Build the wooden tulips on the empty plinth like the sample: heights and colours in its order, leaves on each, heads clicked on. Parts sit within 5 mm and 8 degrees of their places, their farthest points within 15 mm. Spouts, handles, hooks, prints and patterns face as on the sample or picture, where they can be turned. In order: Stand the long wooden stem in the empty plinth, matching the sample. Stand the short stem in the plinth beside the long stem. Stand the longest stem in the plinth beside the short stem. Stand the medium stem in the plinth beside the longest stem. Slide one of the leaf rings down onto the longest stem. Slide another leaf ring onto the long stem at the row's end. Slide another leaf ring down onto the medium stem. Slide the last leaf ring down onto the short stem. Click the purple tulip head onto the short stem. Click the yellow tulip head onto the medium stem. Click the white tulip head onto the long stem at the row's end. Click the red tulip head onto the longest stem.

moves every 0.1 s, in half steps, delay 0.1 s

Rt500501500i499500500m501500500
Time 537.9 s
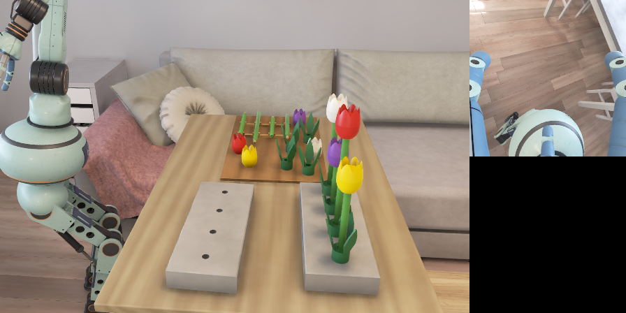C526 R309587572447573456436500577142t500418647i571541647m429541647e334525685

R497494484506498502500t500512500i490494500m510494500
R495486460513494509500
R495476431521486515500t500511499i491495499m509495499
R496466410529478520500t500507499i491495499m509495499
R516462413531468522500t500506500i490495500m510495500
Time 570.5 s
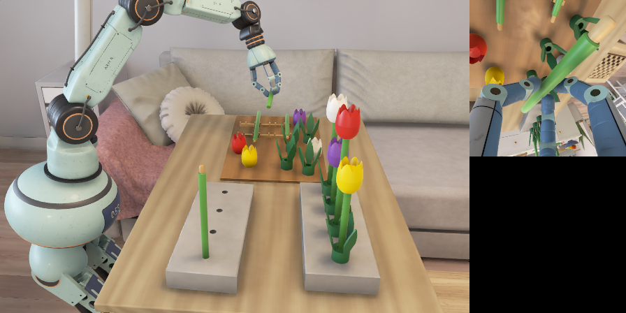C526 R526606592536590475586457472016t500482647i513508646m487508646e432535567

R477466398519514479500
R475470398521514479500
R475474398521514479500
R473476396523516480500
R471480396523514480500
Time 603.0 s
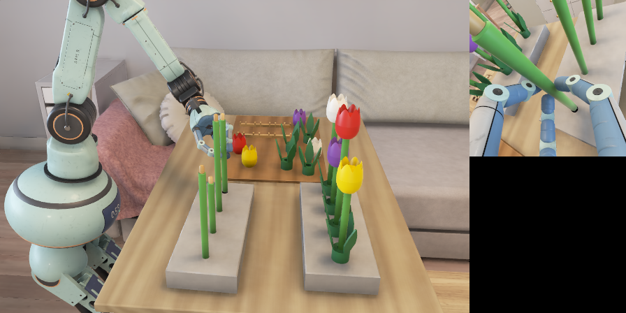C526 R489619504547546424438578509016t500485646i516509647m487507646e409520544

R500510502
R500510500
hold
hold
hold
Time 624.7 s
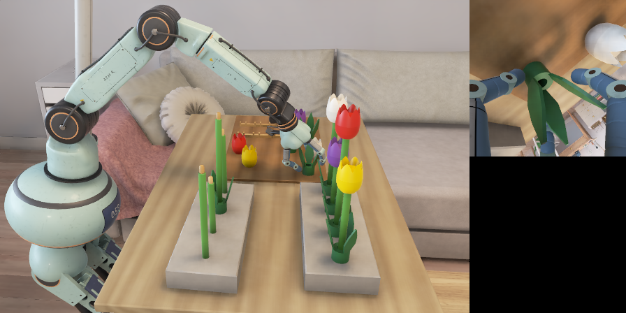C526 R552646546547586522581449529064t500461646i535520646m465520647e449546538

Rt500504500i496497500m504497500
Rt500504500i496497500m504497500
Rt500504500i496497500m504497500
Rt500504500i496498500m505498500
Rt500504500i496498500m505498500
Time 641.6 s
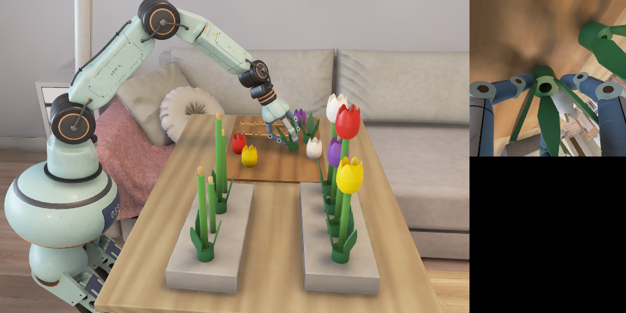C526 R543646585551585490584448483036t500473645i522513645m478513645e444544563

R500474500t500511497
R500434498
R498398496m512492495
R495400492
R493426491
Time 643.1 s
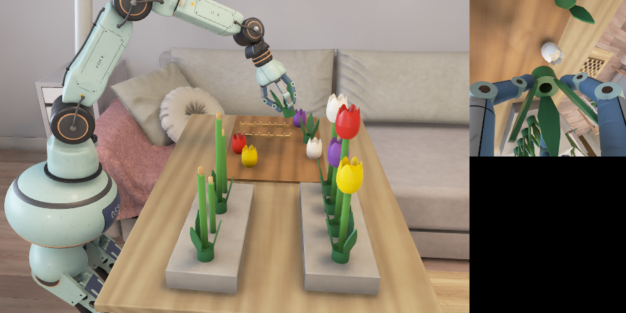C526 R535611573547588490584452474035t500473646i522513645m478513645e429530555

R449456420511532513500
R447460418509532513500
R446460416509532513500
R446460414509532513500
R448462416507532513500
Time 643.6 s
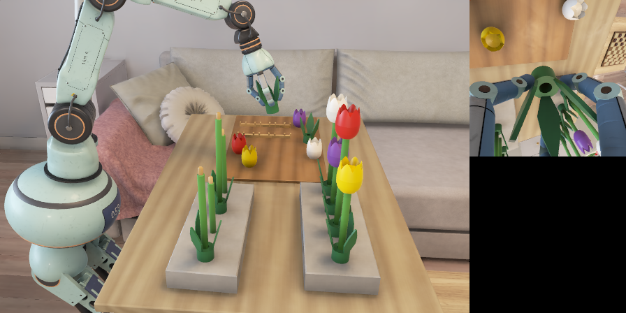C526 R521600551535593488577464447035t500473646i522513646m478513645e416523547

R446464414507534513500
R446466416507534513500
R446468416505534512500
R446468414503534512500
R446470414503534512500
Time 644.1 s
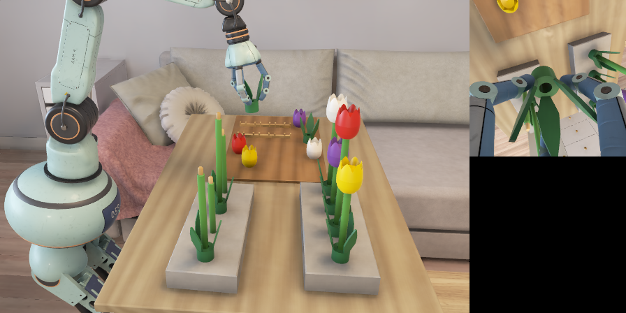C526 R506590528520597486559476423035t500473646i522513646m478512645e407520542

R446474414501532512500
R446478414499530510500
R449488420499522508500
R455502431500514506500
R471516456
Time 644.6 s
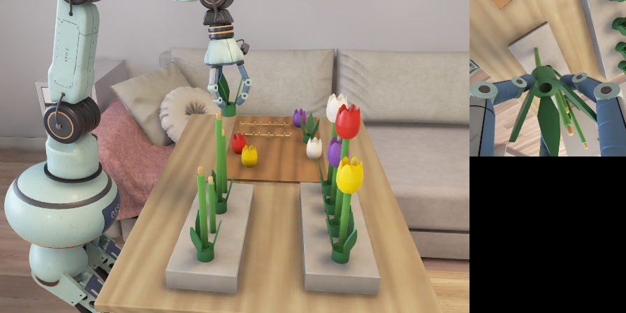C526 R491585506508598484540482410035t500473646i522513646m478513645e403519541

R487524479
R496518494498502500500
hold
hold
R502500500
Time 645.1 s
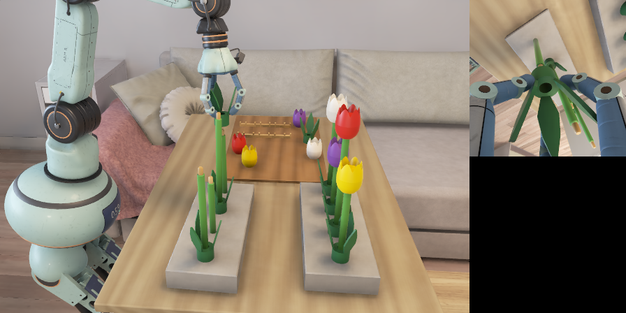C526 R488589502507598483538482409035t500473646i522513646m478513645e402518540

hold
R500506502500498500500t500512495i489492495m511492495
R500512504498498500500
R500514504
R500512502
R500514500
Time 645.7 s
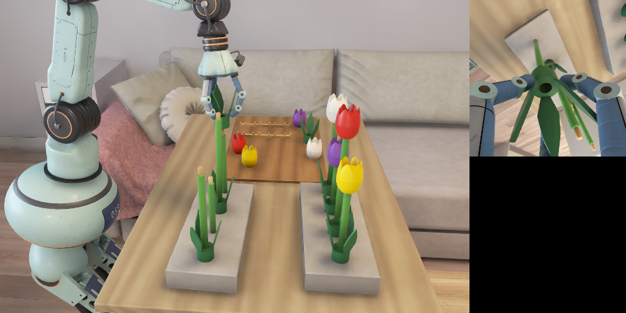C526 R488591502508598483539481410035t500474645i522513646m478512645e402518540

R500516498
R500516500
R500516500
R500516500
R500514500
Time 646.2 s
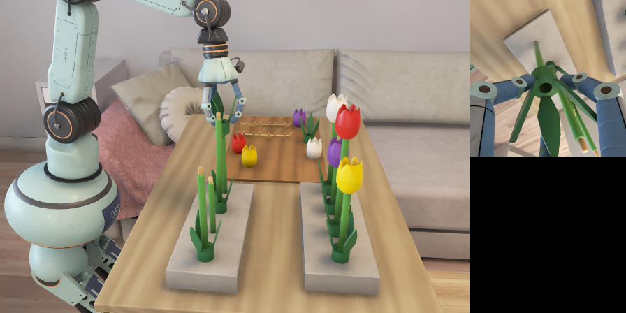C526 R488595502508598482539481410035t500474645i522513646m478512645e402519540

R500512500
R502512500
hold
hold
hold
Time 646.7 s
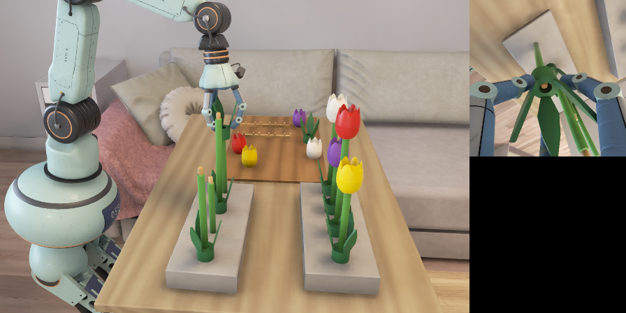C526 R489598502508598482539481410035t500474645i522513646m478512645e403519540

R500514498508500503500t500509497i492493497m509494497
R502534498514502505500t500503499i497498499m503498499
R502552498516502507500t500499500i501501500m499500500
R502562500514502505500
R500560500502502500500t500498500i502501500m498501500
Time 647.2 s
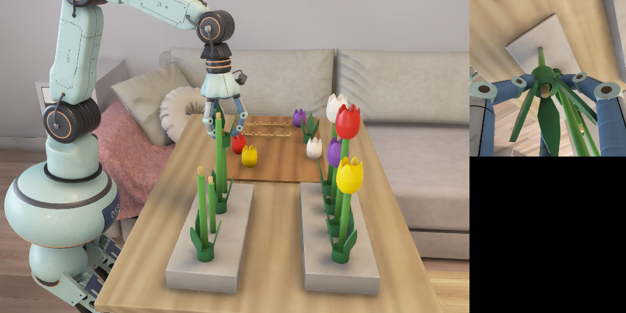C526 R489605502504599490539489408037t500472646i523513646m477513645e408520538

R500550502490500497500t500496500i503502500m497502500
R500542504478500493500t500488500i512506500m489507500
R498538504469500488500i510506501m490506501
R498534504465500486500t500493501
R498532504465500486500i503502500
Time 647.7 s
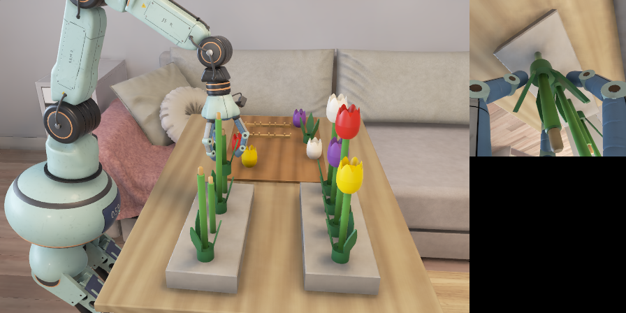C526 R489618502508597478537477410058t500462646i532518646m468518646e409520539

R498532504467500486500
R500530506469500486500
R500526504481500491500t500500499
R502518502t500498499i502501500m498501500
R500514498498500500500
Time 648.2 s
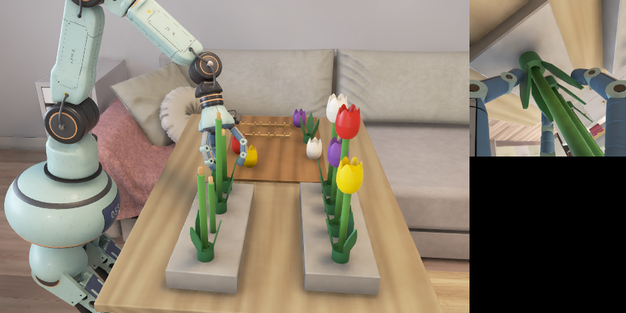C526 R489626503519586453533449420065t500459647i535520647m465520646e408520541

R500514498t500495500i504502500m496502500
Rt500497500i503501500m497502500
Rt500495500i505503500m495503500
R500496500
R500492500
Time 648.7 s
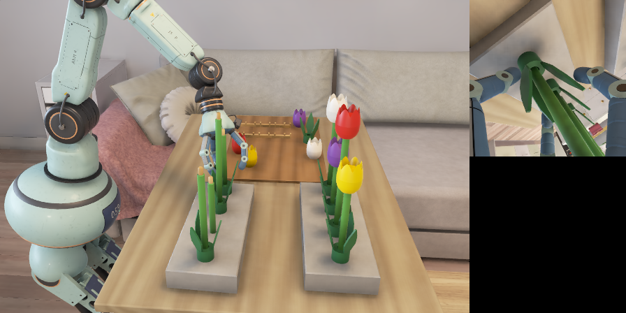C526 R489629502519586452533449421074t500454646i539522647m461522646e410521541

R500484502
R498476504t500496500i504502500m496502500
R495468510
R493462520m497502500
R492448534502500498500
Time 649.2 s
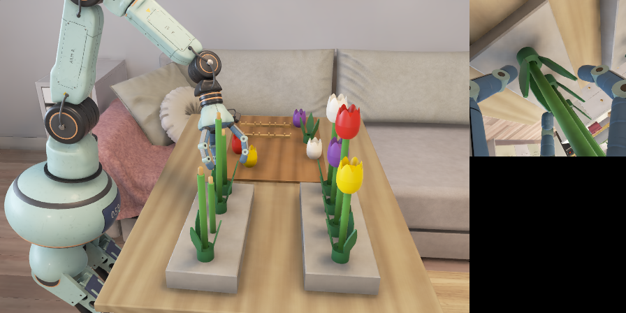C526 R489624503520586452533448421084t500449646i544525647m456525646e406520542

R497438548504502496500
R517448567509506493500
R541470579513508489500
R556484586519510487500
R560492584523510486500
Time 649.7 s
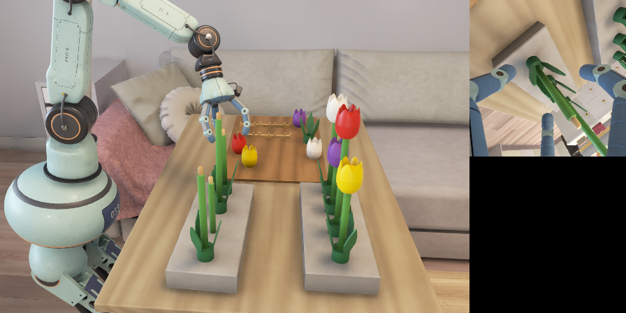C526 R491611519523587457527452417087t500448646i545526647m455526646e399518543

R562496584525512484500
R563498582525512484500
R567500583525512484500
R567502583525512484500
R567504583527512484500
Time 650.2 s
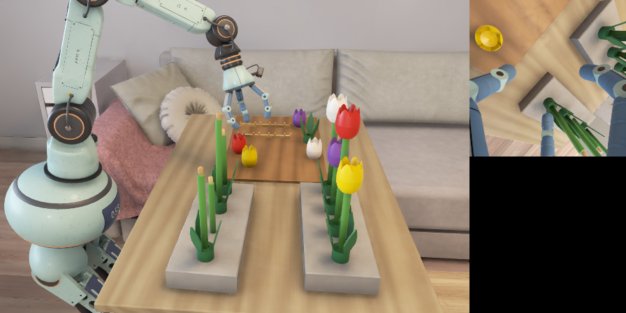C526 R508610542531591473511468406087t500448646i545526647m455526646e409521545

R565506581527512486500
R565506583527512488500
R567508583529514488500
R567510581529512488500
R569510581529512490500
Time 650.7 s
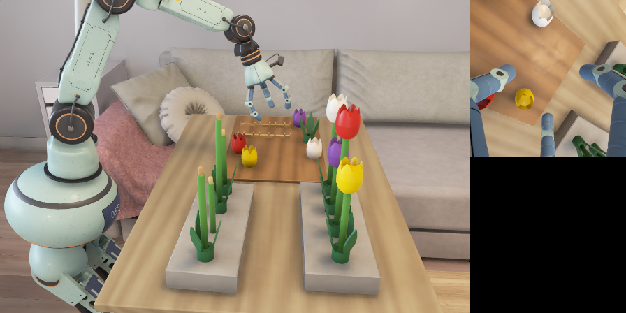C526 R526611565540591491497492400087t500448646i545526647m455526646e421526550

R569512581529512490500
R569514581529512490500
R569518579527512492500
R567522577524510494500
R561528568518506495500
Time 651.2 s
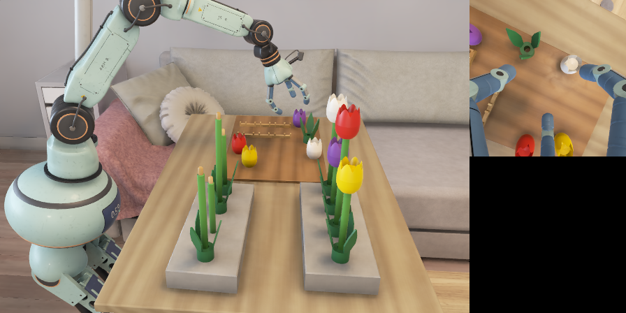C526 R544614588546588509486518403087t500448646i545526647m455526646e435535556

R550532556512504497500
R534534536
R519532517
R508518505
hold
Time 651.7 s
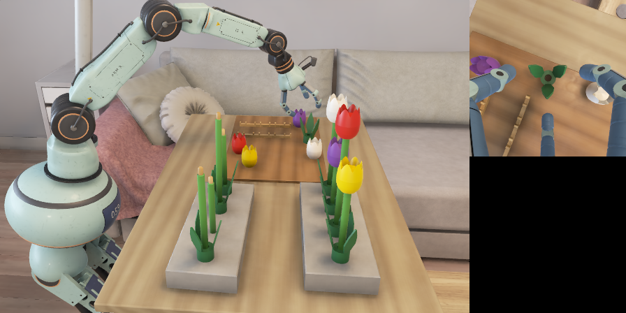C526 R555622601548586516482527405087t500448646i545526647m455526646e446546562

hold
hold
hold
R504514500
R506530502
R510548505
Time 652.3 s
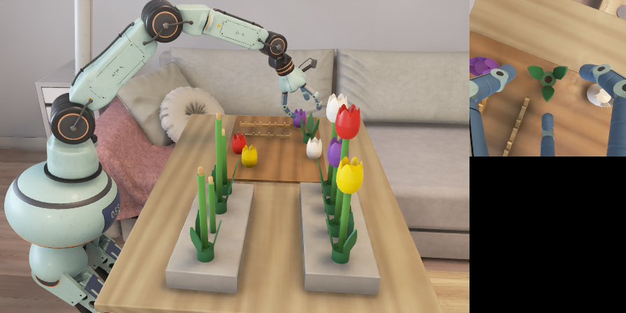C526 R556624601549586516483527405087t500448646i545526647m455526646e447546563

R512560507500502498500
R514566505
R512562505
R510552503
R508538503
